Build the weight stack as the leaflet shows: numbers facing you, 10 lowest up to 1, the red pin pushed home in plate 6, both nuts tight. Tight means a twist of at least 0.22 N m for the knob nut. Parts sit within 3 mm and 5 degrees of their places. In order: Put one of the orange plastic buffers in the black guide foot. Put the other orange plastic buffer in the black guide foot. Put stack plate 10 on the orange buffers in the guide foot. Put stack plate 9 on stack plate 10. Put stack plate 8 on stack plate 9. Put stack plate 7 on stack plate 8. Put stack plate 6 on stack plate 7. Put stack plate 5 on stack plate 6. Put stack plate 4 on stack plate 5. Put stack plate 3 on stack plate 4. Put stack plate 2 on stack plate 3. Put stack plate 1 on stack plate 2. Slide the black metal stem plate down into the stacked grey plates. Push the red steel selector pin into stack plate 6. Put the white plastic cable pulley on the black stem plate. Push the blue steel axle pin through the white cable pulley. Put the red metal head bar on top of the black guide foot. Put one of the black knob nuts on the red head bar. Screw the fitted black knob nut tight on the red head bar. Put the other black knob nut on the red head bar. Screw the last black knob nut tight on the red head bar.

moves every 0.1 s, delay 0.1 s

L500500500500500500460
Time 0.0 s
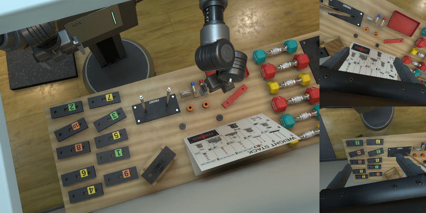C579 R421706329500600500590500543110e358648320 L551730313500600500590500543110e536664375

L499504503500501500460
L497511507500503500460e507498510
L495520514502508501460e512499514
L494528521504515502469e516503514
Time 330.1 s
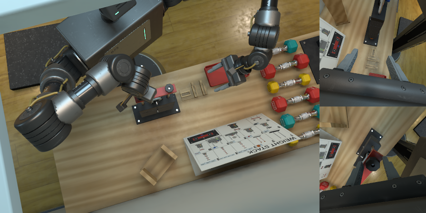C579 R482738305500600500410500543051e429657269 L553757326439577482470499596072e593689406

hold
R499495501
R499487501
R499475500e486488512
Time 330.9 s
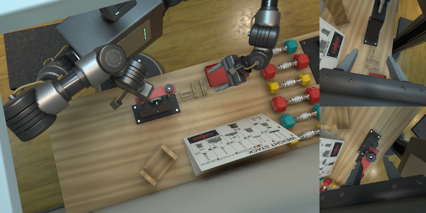C579 R479722304500600500410500543050e421652274 L553757326438577482471499596072e593689406

R445498491e446507488
R439508489e442514485
R441511490e443519486
R452510492e454518490
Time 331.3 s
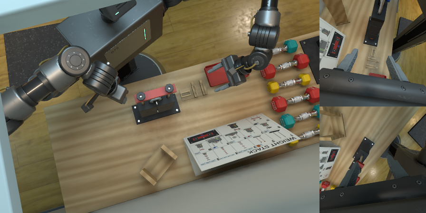C579 R457722301501600500410501543076e400654271 L553757326439577482471499596072e593689406

R468507496
R482504498
hold
hold
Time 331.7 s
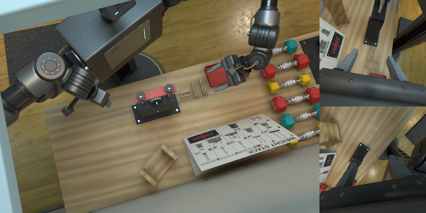C579 R445724299501600500410500543079e385660267 L553757326439577482470499596072e593689406

hold
hold
hold
hold
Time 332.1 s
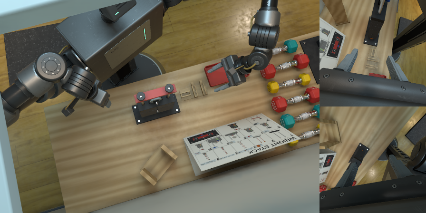C579 R445724299500600500410500543079e385660267 L553757326439577482470499596072e593689406

hold
hold
hold
hold
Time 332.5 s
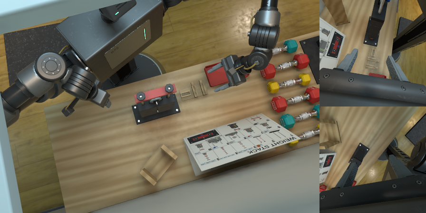C579 R445724299500600500410500543079e385660267 L553757326439577482470499596072e593689406

hold
hold
hold
hold
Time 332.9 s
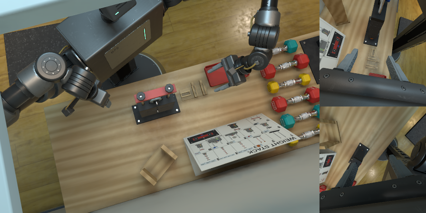C579 R445724299500600500410500543079e385660267 L553757326439577482470499596072e593689406

done
